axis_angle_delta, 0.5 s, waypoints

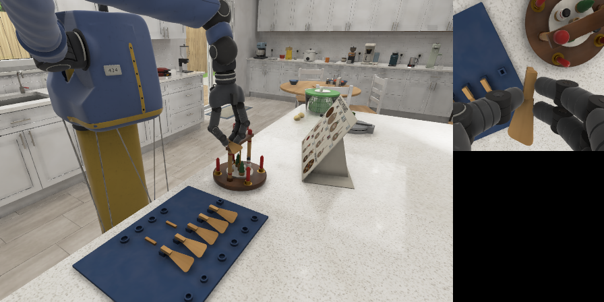R 764 12 225, 3 7 -100, 30 95 8, 10, tips 0 -17 176, 15 16 178, -15 16 178. Base. Camera 1274 -556 530, -62 67 -42, 73 68 0

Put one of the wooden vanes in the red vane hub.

position: -3.2 4.7 3.5; rotation: 0.03 -0.05 -1.00 30.2; gripper: 0.0; thumb: 0.0 0.5 -0.2; index: 0.0 -0.4 -0.2; middle: 0.0 -0.4 -0.1
base: 0.0 0.0 0.0
